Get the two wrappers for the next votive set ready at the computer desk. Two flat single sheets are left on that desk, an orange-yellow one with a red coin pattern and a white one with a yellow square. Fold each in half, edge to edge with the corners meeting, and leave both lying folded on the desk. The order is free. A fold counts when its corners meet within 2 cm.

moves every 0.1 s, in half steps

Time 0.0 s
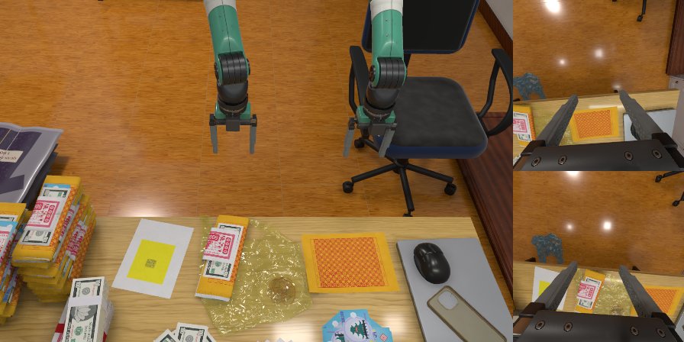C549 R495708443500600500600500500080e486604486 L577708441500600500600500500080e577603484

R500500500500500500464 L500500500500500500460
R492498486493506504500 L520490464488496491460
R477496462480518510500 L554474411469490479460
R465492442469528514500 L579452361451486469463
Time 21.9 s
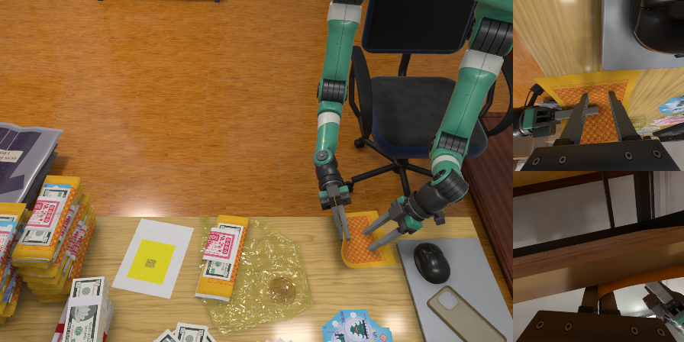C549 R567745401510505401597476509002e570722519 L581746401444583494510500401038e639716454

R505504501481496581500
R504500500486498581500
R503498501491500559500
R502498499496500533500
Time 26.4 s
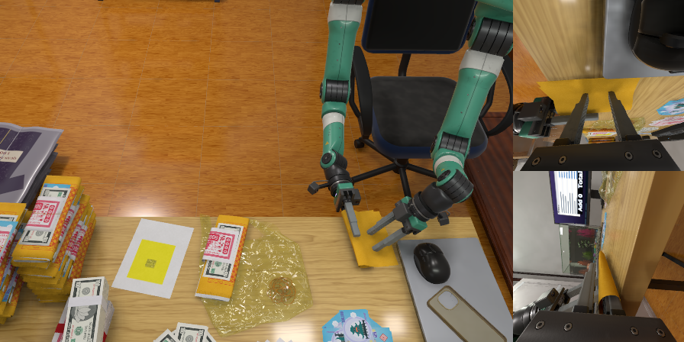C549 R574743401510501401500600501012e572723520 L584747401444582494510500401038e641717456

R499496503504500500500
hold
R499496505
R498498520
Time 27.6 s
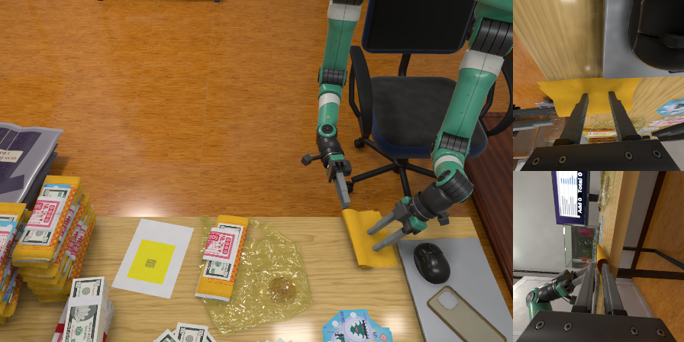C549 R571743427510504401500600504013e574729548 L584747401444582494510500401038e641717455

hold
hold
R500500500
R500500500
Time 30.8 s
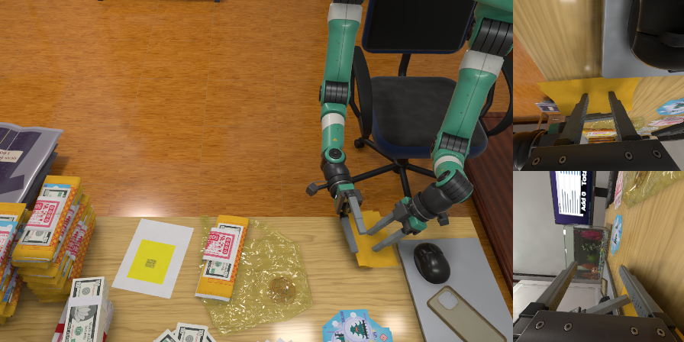C549 R571730391513504401499600504080e570719512 L584747401444582494511500401038e641717455

R524492567497500499500
R518508550
R510522532
R501528513
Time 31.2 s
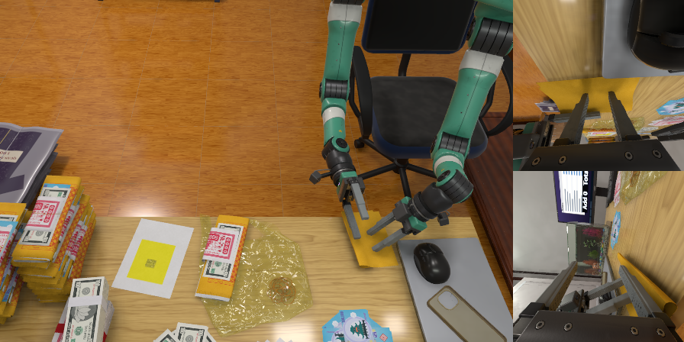C549 R574731400513503401500600503080e572723522 L584747401444582494511500401038e641717455

R497526507
R492520502
R488516503
R485512502
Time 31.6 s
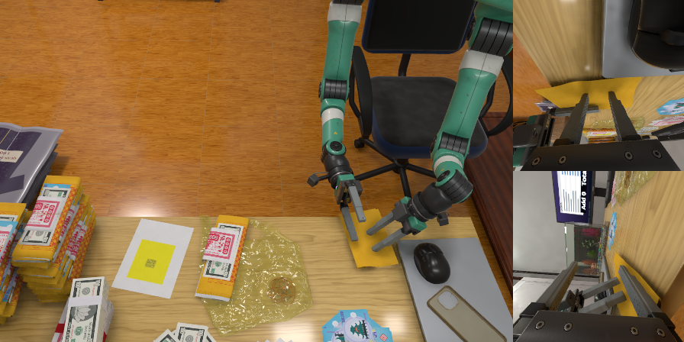C549 R573734400513502401499600502080e572723522 L584747401444582494510500401038e641717456

R485506502
R484506500
R484506500
R486508499
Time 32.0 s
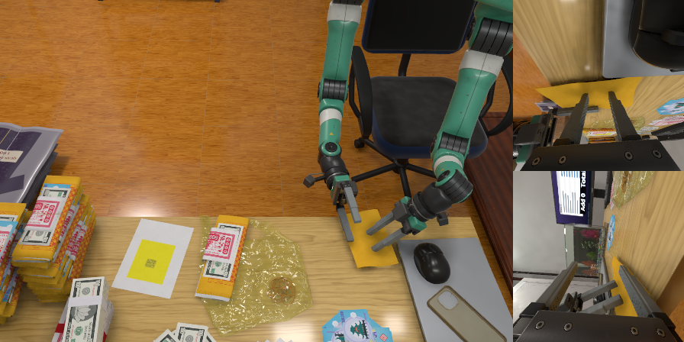C549 R570735400513502401500600502080e571723521 L584747401443582494511500401038e641717456

R490508499
R495508499
R496504500
R499486498
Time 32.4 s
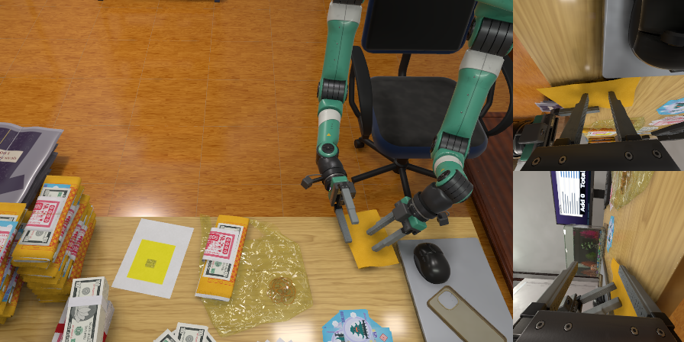C549 R569735400513502401501600502078e570723521 L584747401443582494511500401038e641717456

R503468493
R510460473504500502500
R521466450505500501500
R529482429511500503500
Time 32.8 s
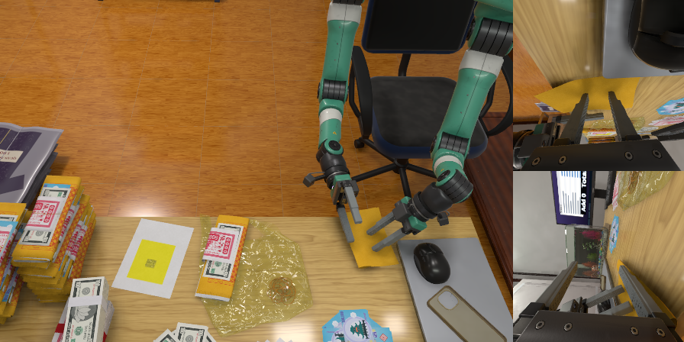C549 R570730396513505401500600505080e570721518 L584747401444582494511500401038e641717455

R533496419513500502500
R526512435
R513526459
R504534484
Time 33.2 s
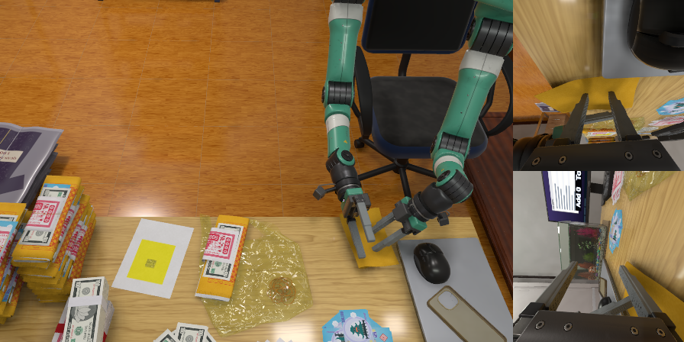C549 R575731384513510401499600510080e571714506 L584747401444582494511500401038e641717456

R497532495
R492524498
R487516498
R484510500
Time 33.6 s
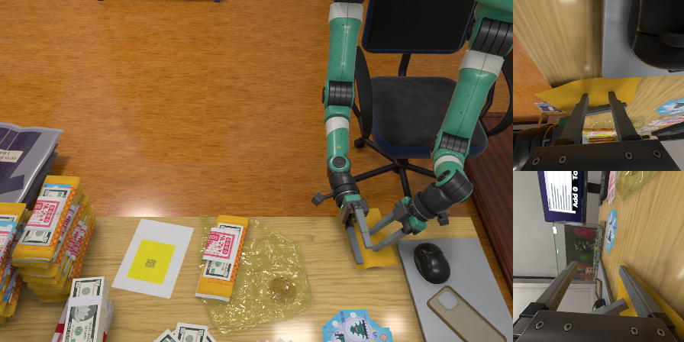C549 R574735383513510401499600510080e571712503 L584747401444582494510500401038e641717455

R484508500
R487508501
R488508500
hold
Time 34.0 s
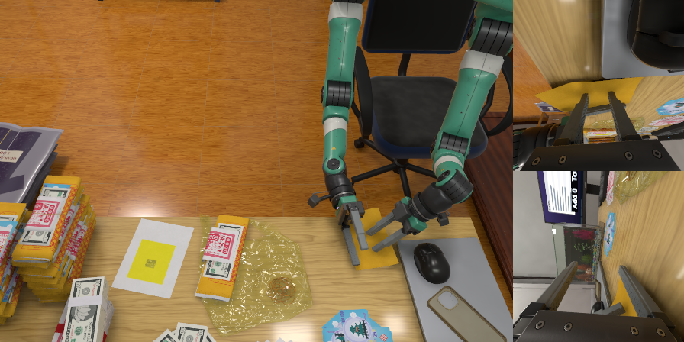C549 R572736383513510401499600510079e569711502 L584747401444582494510500401038e641717455

R494508501
hold
hold
hold
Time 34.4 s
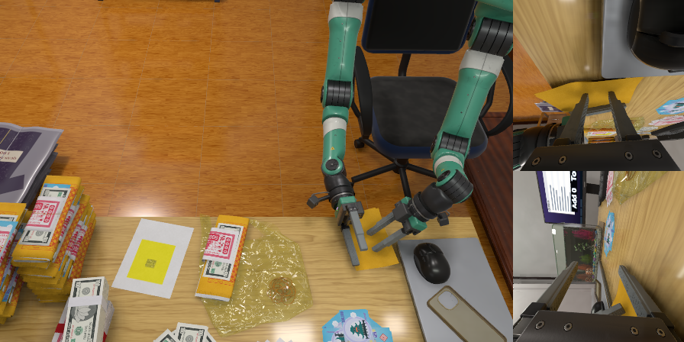C549 R571736383514510401500600510078e569711501 L584747401443582494511500401038e641717456

R494488506
R491470512498502504500 L504508502
R482450525495502503500 L501508495
R480442540491500501500 L500508484
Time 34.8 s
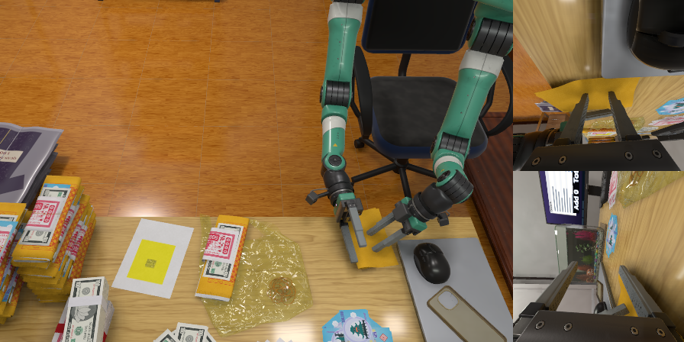C549 R570732384513509401499600509080e569713505 L584747400444582494510500401038e641717455

R476452564493500500500 L498508473
R475464586493500500500 L497506469
R477480609 L498498478
R480490625495500499500 L501490490
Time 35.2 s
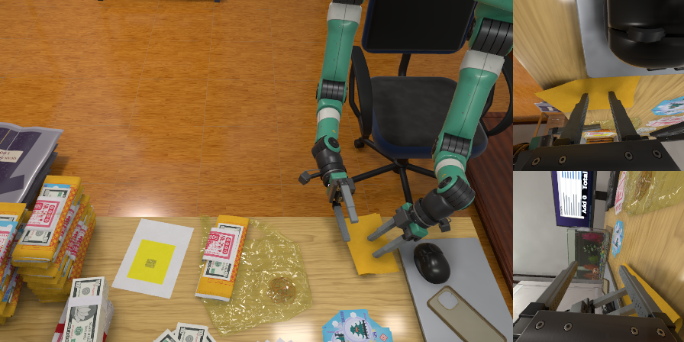C549 R565725397513506401499600506080e568722518 L584747396444583494510500401038e640715451

R482496632 L500476500
R483498634 L501464506499498503500
R483498634496500500500 L502454511499498505500
R483498627 L507450515500496507500
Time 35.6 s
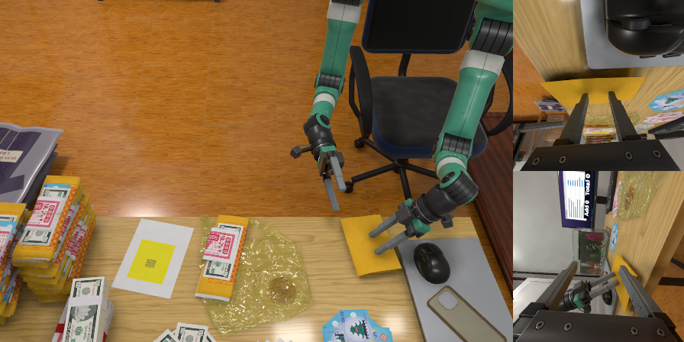C549 R561725420513504401499600504080e571728539 L584742396443582494511500401038e640714451

R491498590 L513448518499498510500
R496498544 L522446517499498510500
L534446517498498513500
L544446515498500515500
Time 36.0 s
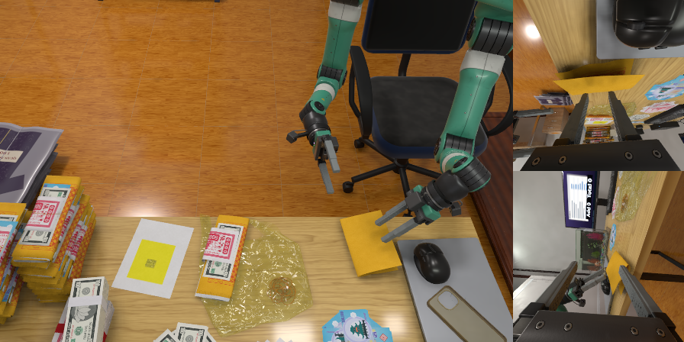C549 R560724431513503401499600503080e574729549 L587732400439579492513500401038e642715451

L551448518499500517500
L551452518499500517500
L536466513
hold
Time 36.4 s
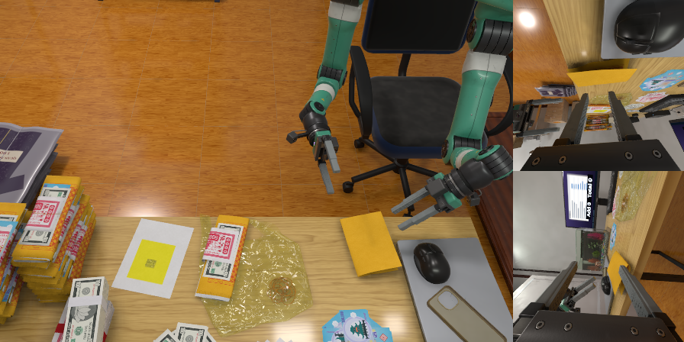C549 R560725431513503401499600503080e574729549 L595724403432572490514500401038e648717453

hold
R498500501
L500500500
R502500496 L502504499
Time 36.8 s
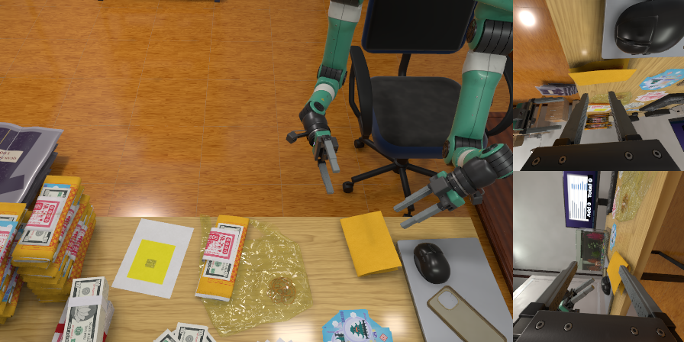C549 R560724431513503401499600503080e574729549 L596723403431572491513500401038e648717452

R513496478 L504524491501500495500
R525494457 L507548481502500487500
R535490439 L508566474503502482500
R539490432 L510570473502500480500
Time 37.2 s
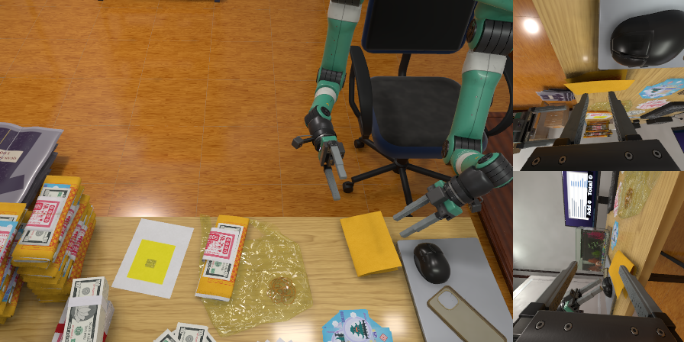C549 R564723424513503401499600503080e573729545 L597731400436577492513501401038e648717452

R537492422 L505566478501500483500
R535496411 L501560483500500488500
R533500400 L493550488
R533500396 L486540492
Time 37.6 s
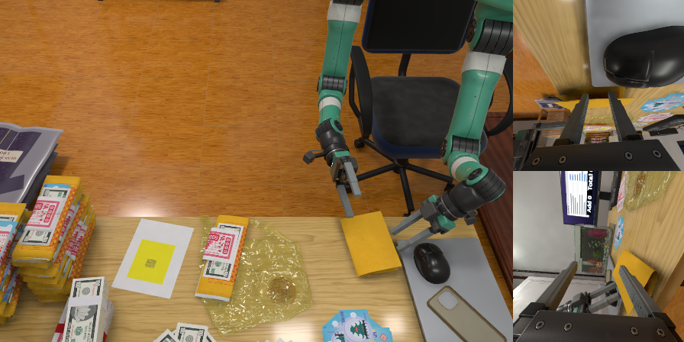C549 R571723408513503401499600502080e572727532 L597741397441581493512500401038e647717453

R531502397 L480530498
R531502400 L478524499
R527506409 L477518497
R521508419 L480518498
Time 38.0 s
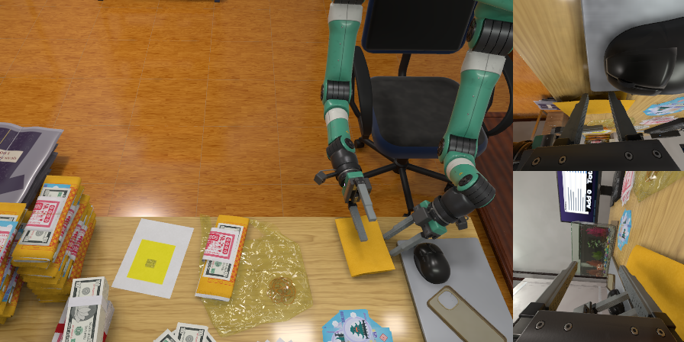C549 R576723392513502401499600502080e572721516 L593746397441581493512500401038e645717454

R515514435 L485516498
R507514446 L490516499
R505512466
R501508483500500500500
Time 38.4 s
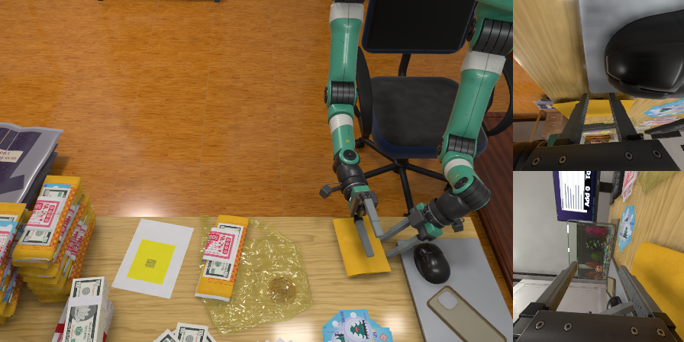C549 R578725383513503401500600503080e573714505 L592747396441581493512500401038e645717454

hold
L497506499
hold
hold
R472498508 L500504500
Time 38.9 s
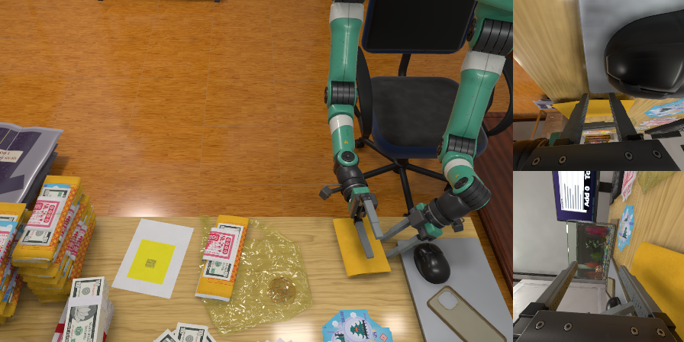C549 R578725383513502401500600502080e573714505 L592747396441581493512500401038e645717454

R445498517 L504502502
R424500525 L507500503
R422506526 L508496505
R431514525 L509494506
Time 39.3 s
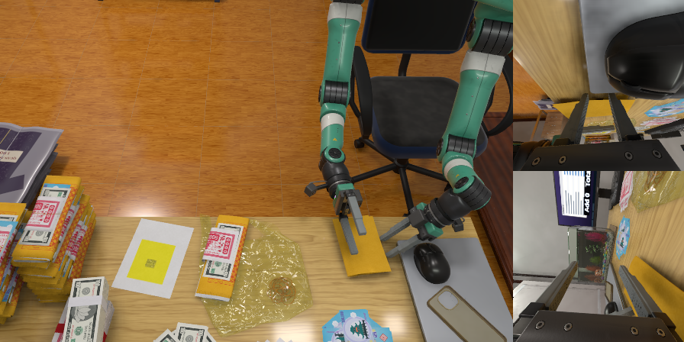C549 R567725386513503401499600503080e568715507 L592747397441581493512500401038e645718454

R440522525 L506492506
R457528517
R474532511
R490534506
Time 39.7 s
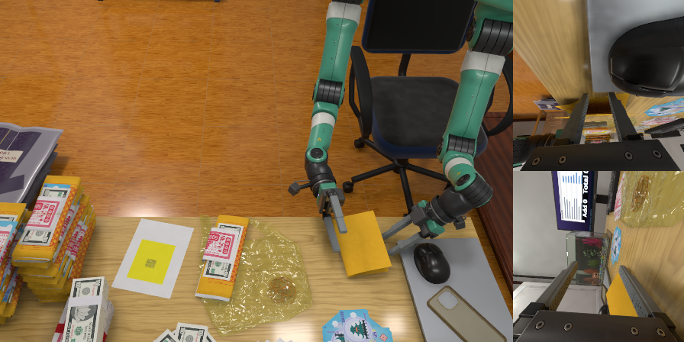C549 R559730389513502401500600502080e565716509 L593746398441581493513500401038e645718455

R498532504
R504526502 L498500501
R511516503 L496500500
R520508502 L493500500
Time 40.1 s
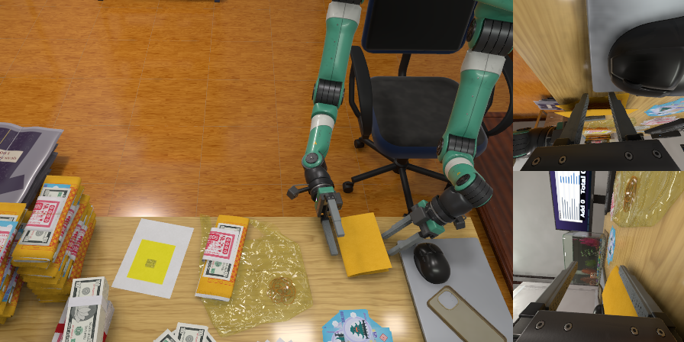C549 R559734390513502401499600502080e564715508 L593746398441581493513500401038e645718455

R525504503 L495502499
R527502502
R527500502 L497500499
R525500503
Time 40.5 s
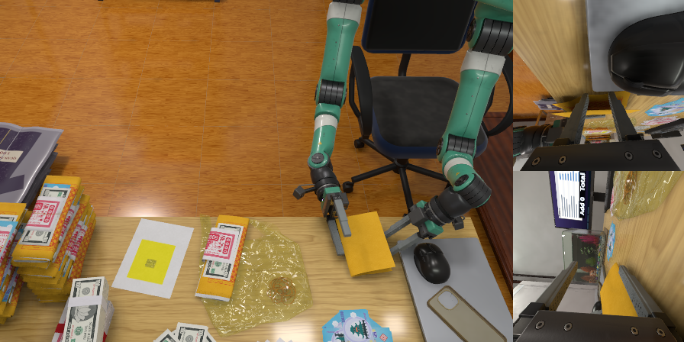C549 R563735390513502401499600502080e567717510 L592746397441581493513500401038e645718455

R521500504
R515500502
R514500501 L500502500
R510500501 L500504500
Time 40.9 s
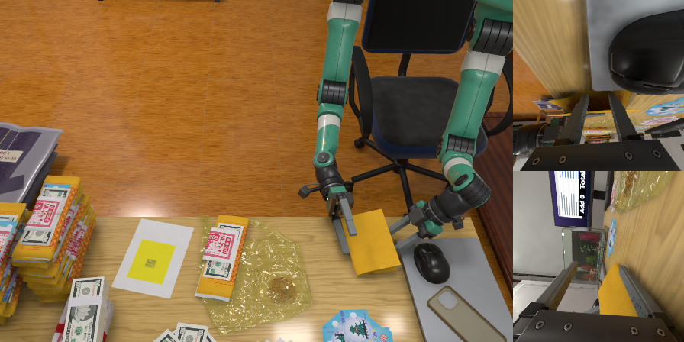C549 R567735391513503401500600503080e568717511 L592746397441581493513500401038e645718455

L500508500
L500510500
R500500500 L500510500
hold
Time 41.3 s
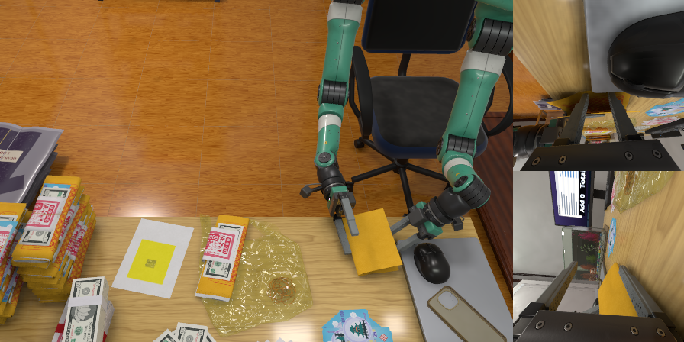C549 R567735391513502401500600502080e568718511 L592747397441580493512500401038e645718455

hold
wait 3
R499500498
hold
hold
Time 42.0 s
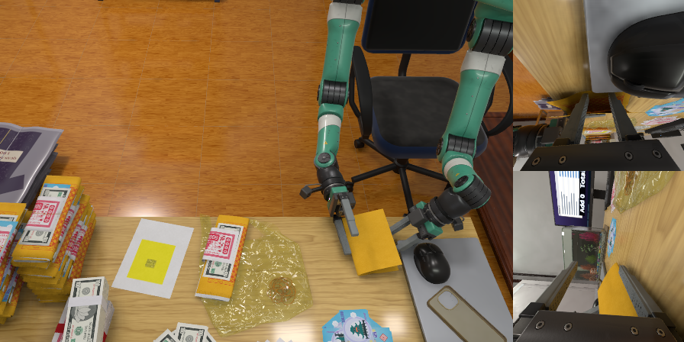C549 R567735391513502401500600502080e568717511 L592747397441580493512500401038e645718455

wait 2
R498486497
R498472492
R506458482
R518458475
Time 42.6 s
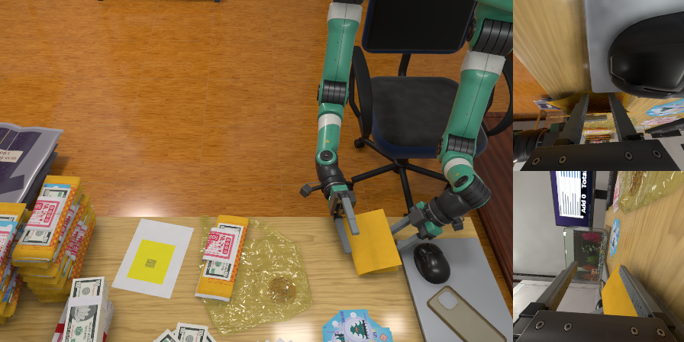C549 R567731390513503401499600503080e568717510 L592747397441580493512500401038e645718455

R536466471
R550480470
R553498475
R548512478
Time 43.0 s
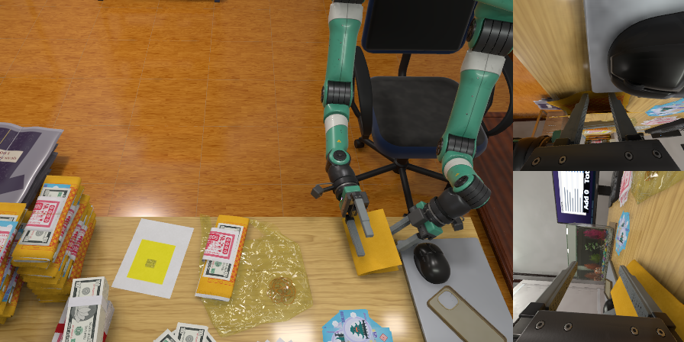C549 R574726385513502401500600502080e571715506 L592747397441580493512500401038e645718455

R534528486
R516536492
R505534497
R499528498
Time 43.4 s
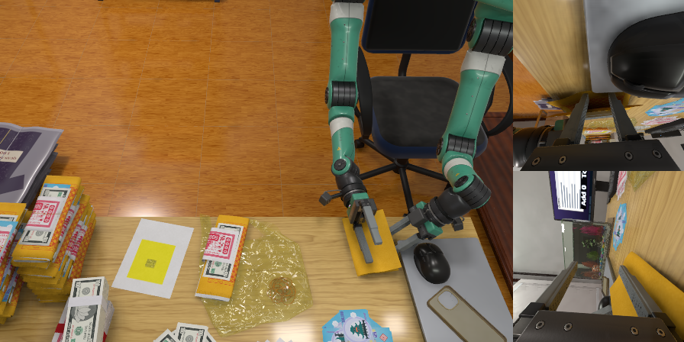C549 R579732383513502401500600502080e573712503 L592747397441580493512500401038e645718455

R500522500
R500518500
hold
R498506501
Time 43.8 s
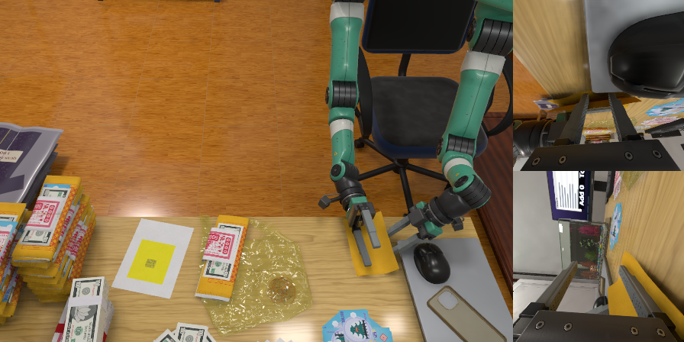C549 R579735383513502401500600502080e573710501 L592747397441580493512500401038e645718455

R496504500
R490502499
R486502499
R481502500
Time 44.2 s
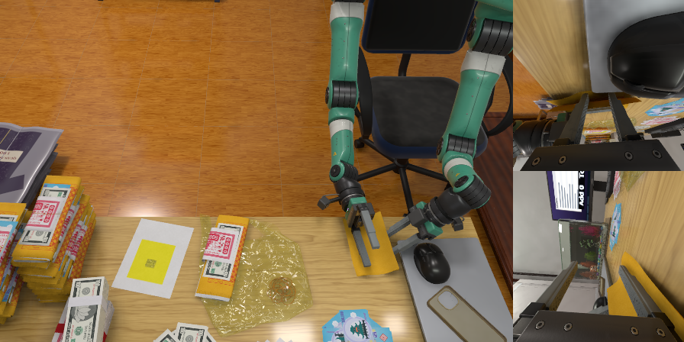C549 R578735382513502401500600502080e572710500 L592747397441580493512500401038e645718455

R481502500
R482502501
R488502500
hold
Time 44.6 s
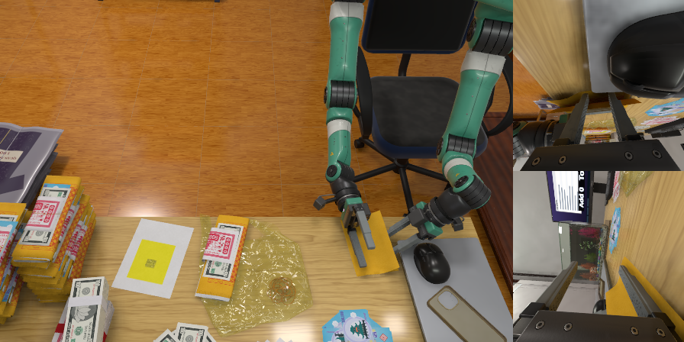C549 R575735382513502401500600502080e571709500 L592747397441580493512500401038e645718455

hold
hold
R501494502
R505484504
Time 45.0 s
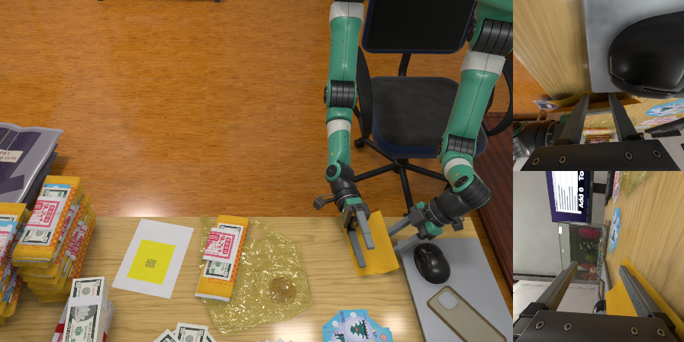C549 R575734382513503401500600503080e571709500 L592747397441580493512500401038e645718455

R518482506
R529486506
R538496505
R538502505
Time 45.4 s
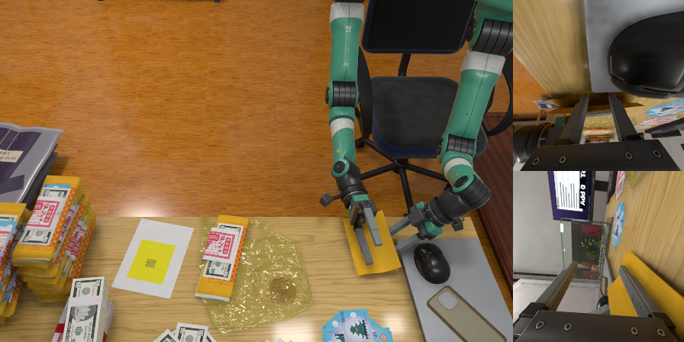C549 R580732383513503401500600503080e573712502 L592747397441580493512500401038e645718455

R528510504
R515514502
R507518500
R503518501
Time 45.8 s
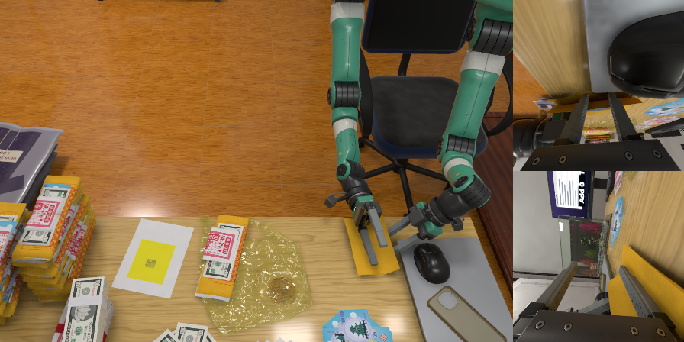C549 R583735383513502401500600502080e575711502 L592747397441580493512500401038e645718455

R503514501
hold
R495510503
R489510502
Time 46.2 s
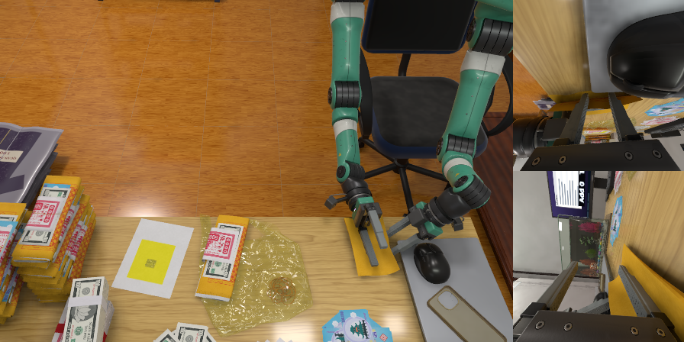C549 R583735383513502401499600502078e575710501 L592747397441580492513500401038e645718455

R485510502
R480510502 L502508503501500497500
R476508503
R476510503
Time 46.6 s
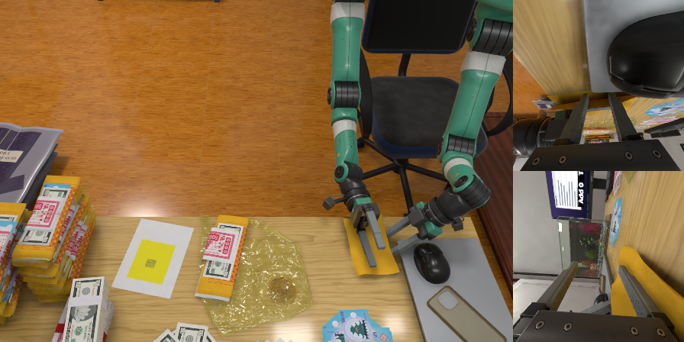C549 R581735382513502401501600502078e574710500 L592747397441580492513500401038e645718455

R479510504
R483510506
hold
hold
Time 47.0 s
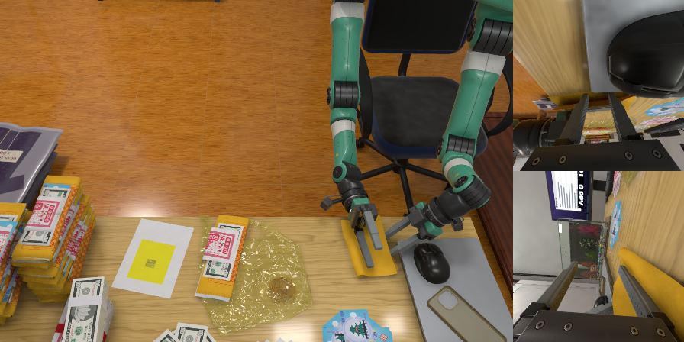C549 R580735382512502401501600502079e573710500 L592747397441580492513500401038e645718455

hold
hold
hold
R494508509497498502500
R495506510494498501500
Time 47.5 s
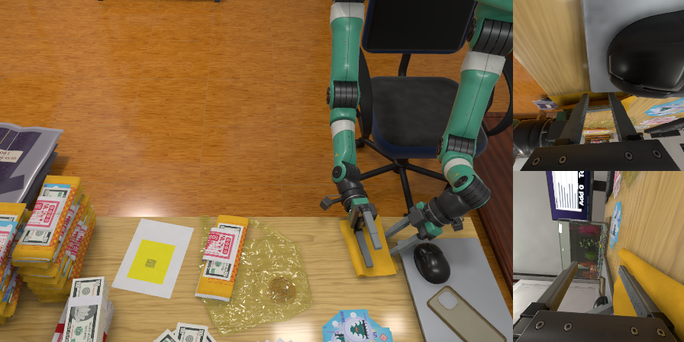C549 R580735382513502401501600502078e573710500 L592747397441580492513500401038e645718455

R493506511494496501500
R493506511497492502500
R494508509497486502500
R492508510498484501500
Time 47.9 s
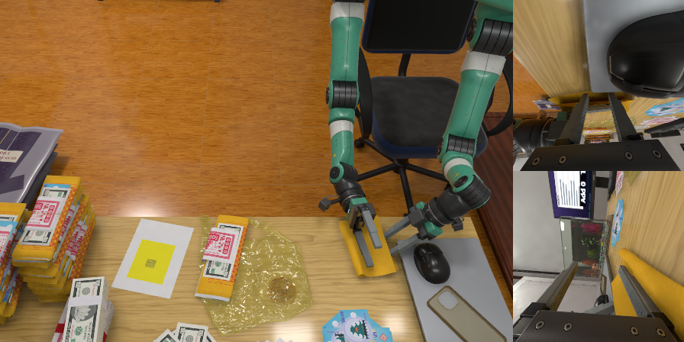C549 R580734382516500401501600500078e572709499 L592747397441580492513500401038e645718455

R492510510498482501500
R492510510499482503500
hold
R493510511
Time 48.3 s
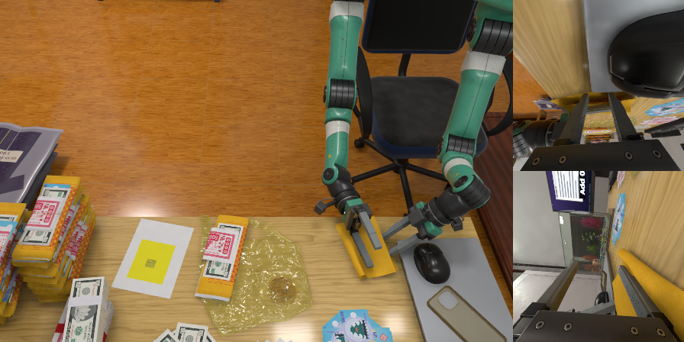C549 R580734382524500403501600500078e570706496 L592747397441580492512500401038e645718455

hold
hold
hold
R492508514 L504512502
L504516502
